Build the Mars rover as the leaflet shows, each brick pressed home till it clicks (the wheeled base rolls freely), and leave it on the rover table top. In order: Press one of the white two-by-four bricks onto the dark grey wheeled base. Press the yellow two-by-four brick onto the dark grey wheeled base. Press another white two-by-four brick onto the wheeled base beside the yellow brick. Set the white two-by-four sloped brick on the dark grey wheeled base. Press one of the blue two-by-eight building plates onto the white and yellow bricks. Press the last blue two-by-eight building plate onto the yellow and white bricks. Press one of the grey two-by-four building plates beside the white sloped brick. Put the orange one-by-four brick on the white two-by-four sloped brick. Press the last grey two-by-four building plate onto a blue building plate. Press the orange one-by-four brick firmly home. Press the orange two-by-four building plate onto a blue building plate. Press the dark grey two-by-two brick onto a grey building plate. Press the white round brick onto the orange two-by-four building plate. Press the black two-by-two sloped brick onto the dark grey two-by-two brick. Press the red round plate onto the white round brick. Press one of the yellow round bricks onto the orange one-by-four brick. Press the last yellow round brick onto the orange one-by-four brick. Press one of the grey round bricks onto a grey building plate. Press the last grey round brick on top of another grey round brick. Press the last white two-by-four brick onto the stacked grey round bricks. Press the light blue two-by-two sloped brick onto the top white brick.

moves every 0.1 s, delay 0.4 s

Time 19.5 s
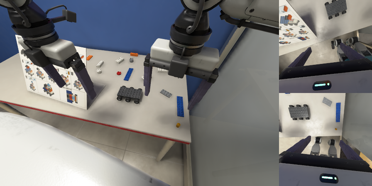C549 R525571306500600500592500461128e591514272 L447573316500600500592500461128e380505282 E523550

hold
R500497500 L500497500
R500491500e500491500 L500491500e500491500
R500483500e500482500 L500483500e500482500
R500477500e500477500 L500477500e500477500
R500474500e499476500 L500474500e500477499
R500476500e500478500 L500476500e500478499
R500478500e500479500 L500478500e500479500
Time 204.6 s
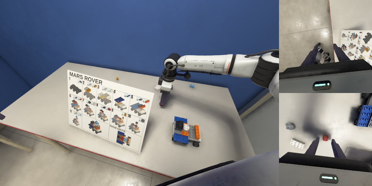C547 R538632360500600500469500405053e594543314 L404567282500600500525500597070e369524220 E485547

R500507500
R501505500
hold
hold
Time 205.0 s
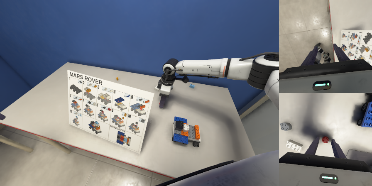C547 R538638359500600500469500405053e593545315 L404567282500600500525500597070e369524220 E485547

R500499500500499500460
R500499500500499500460
R500500500500500500460
hold
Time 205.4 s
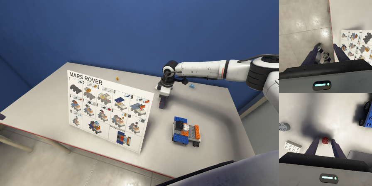C547 R538640359500600500469500405053e593546315 L404567282500600500525500597070e369524219 E485547

hold
R499500500500500500467
R499499500
R500493500
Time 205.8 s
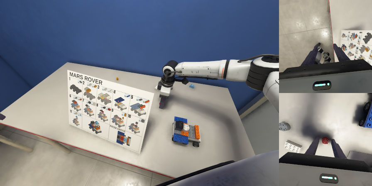C547 R538640359500600500469500405043e593546315 L404567282500600500525500597070e369524220 E485547

R500486500
R500482500
R500484500
R500490500
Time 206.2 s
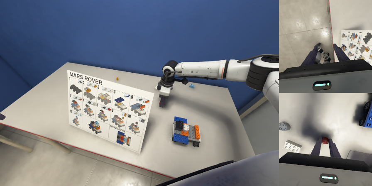C547 R538640359500600500469500405030e593546315 L404567282500600500525500597070e369524219 E485547

hold
hold
hold
R502488494
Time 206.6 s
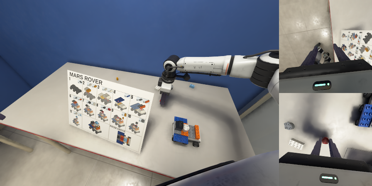C547 R538633359500600500469500405030e594543314 L404567282500600500525500597070e369524220 E485547

R505474488500499500500
R508464480
R511462471499499500500
R514467462
R517475455499498500500
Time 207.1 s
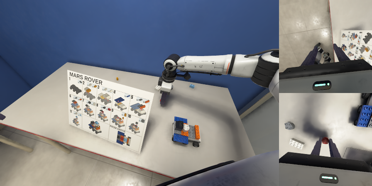C547 R538631358500600500469500405030e595542314 L404567282500600500525500597070e369524219 E485547

R519486451
R519494448498499499500e530496473
R519499448498499499500e527499473
R518500450499498499500e526500471
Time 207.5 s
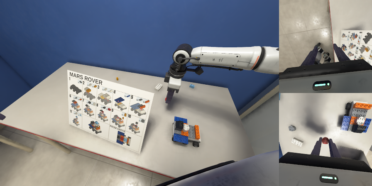C547 R543616346500600501471501404030e607536308 L404567282500600500525500597070e369524219 E485547

R516501457
R513501467499499500500
R507501482
R502500494
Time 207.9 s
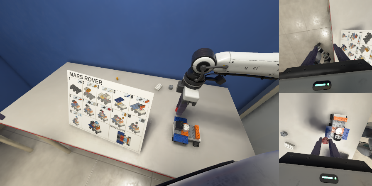C547 R551611325500600501473501404030e620534296 L404567282500600500525500597070e369524219 E485547

R500500499
hold
hold
R501505500500499500500
